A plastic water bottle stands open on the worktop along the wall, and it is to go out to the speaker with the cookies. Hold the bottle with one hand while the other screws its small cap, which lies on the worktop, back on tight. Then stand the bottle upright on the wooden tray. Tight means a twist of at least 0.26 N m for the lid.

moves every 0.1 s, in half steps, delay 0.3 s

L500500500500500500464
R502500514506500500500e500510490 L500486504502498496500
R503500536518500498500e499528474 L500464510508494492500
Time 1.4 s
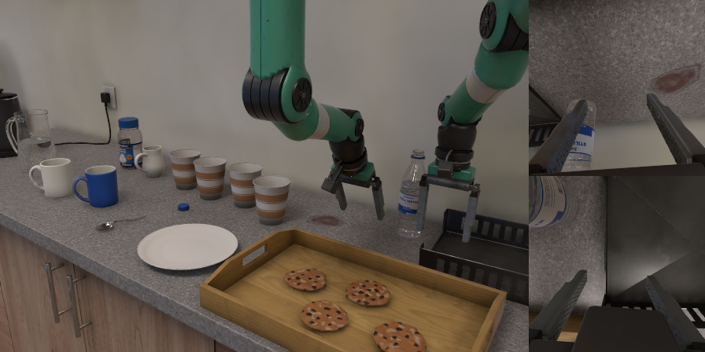C518 R590602460500600500580500440080e587498417 L554601487529588538420500560080e502524419

R503496558532498499500 L498432518514488484500
R502486568544494499500 L495400524521484476500
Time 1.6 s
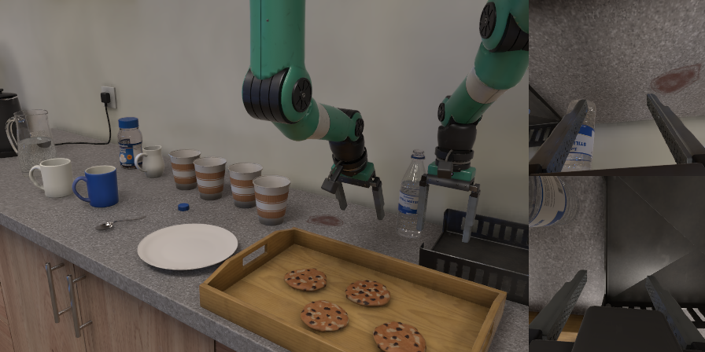C518 R590602461500600501580500440080e587498417 L554601487529588538420500560069e502524418

R503478556548484503500 L489378528523480471500
R501474532546470507500 L481368528523476469500
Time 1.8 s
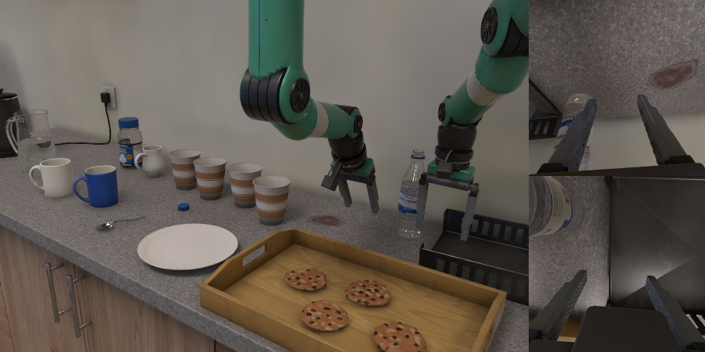C518 R590602465501600509580505440080e587502413 L554596489531585543418501558044e500523416

R498478500542456507500 L467384529515466468500
R493486476540444507500 L453412533505456466500
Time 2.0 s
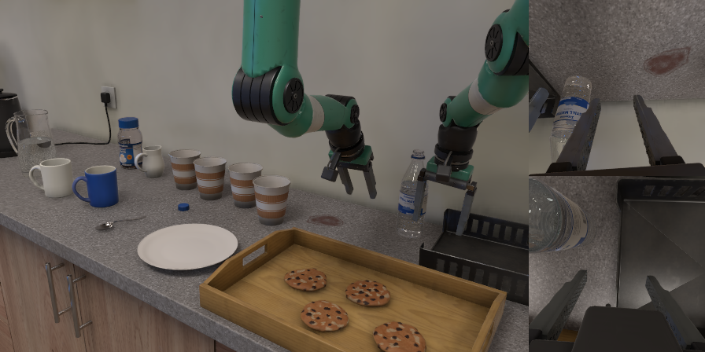C518 R590600471499597523582514444080e587509405 L553585491536579550416504553044e497523411

R491486462542436503500 L437452541493442464500
R491478460546434497500 L423486548485430460500
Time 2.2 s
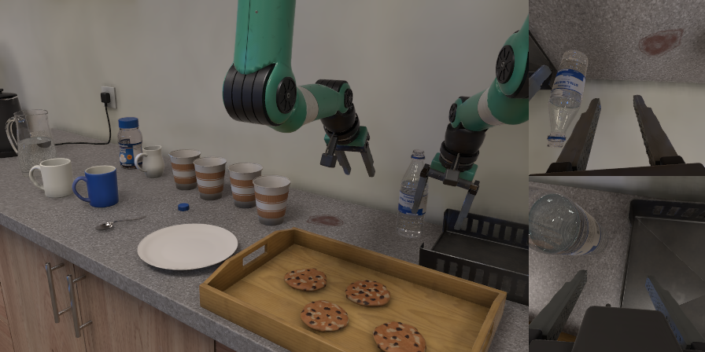C518 R590598472493593535588522457080e588514396 L551574493538572557412510546044e495522407

R493464462552438491500 L411508550479422457500
R495450464558442483500 L403518550477420457500
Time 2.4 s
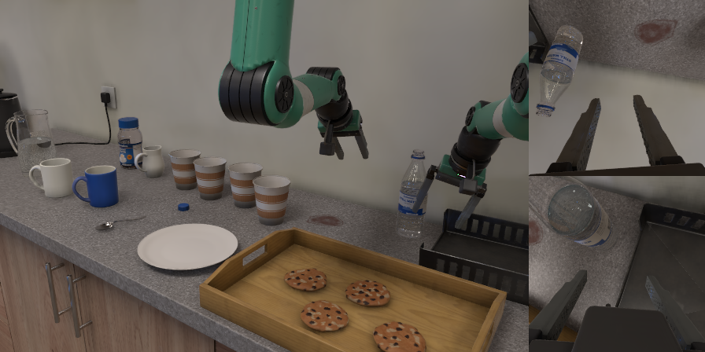C518 R589597469484588544593528478080e589518387 L546568497536569563407521531044e495521404

R499442466561450479500 L399522544477418455500
R501438470559460475500 L397524540477418453500
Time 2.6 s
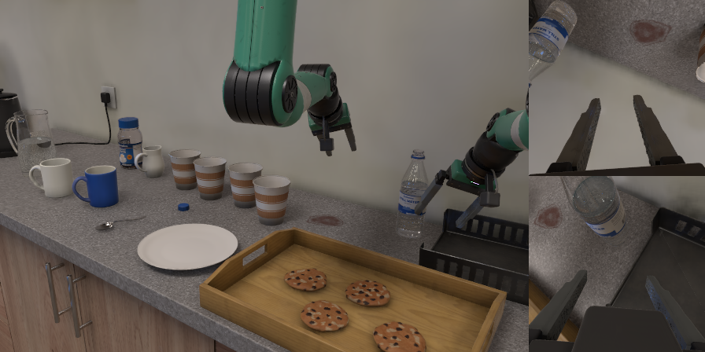C518 R589594465476581553596528501080e588521378 L538568501531569566406535507044e497521404

R503444478549472477500 L393524531481416454500
R502458484536482481500 L391522525483416454500
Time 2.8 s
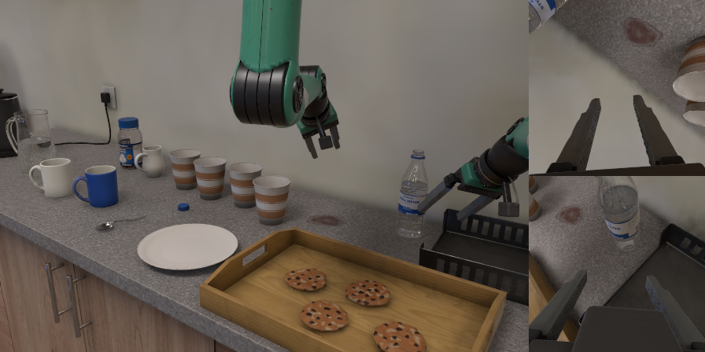C518 R589589462471572563596520522080e587523370 L530570505524570567413547482044e499522405

R502474492522490489500 L390522519485416454500
L390522515487416454500
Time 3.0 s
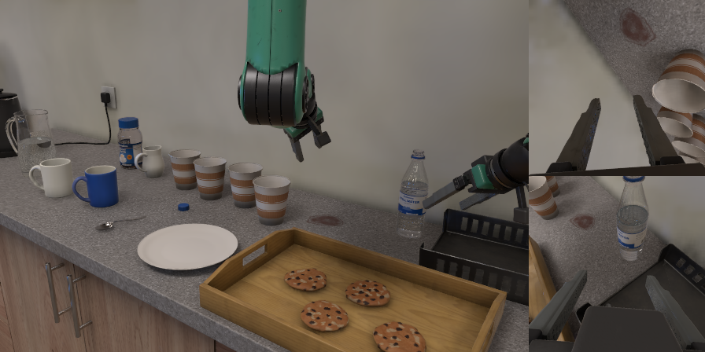C518 R589584459469563571594508533080e585523363 L520572508517571568429557458044e502522406

L388522509491416454500
L388520503493416454500
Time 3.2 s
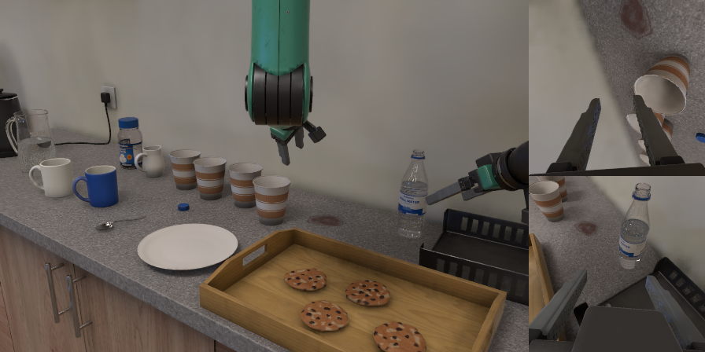C518 R589581458469558575593501537080e583524361 L511574510510573568451563440044e503522408

L388520495495414452500
L388520489497414452500
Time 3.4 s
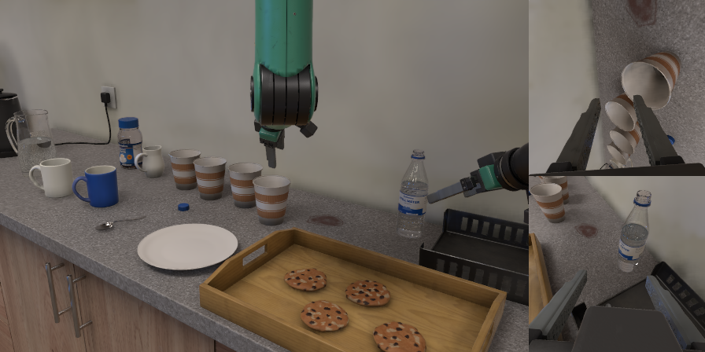C518 R589580458469557576593500538080e583524360 L498577511502574567485567427044e505523410

L388520483499414454500
L389520477501414454500
